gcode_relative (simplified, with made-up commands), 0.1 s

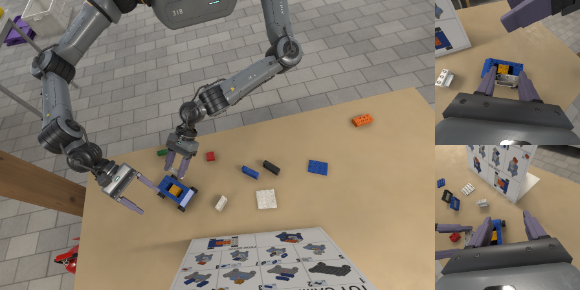R 682 -273 171, 52 55 -65, 73 -68 0, 65. L 584 -199 120, 58 -53 -61, -68 -74 0, 47. Camera 899 2 785, -49 -5 -87, 17 97 -15

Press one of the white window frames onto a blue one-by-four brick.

T2 G91 G1 X4.9 Y-4.5 Z-4.3 A0.0 B0.0 C0.0 S36.9
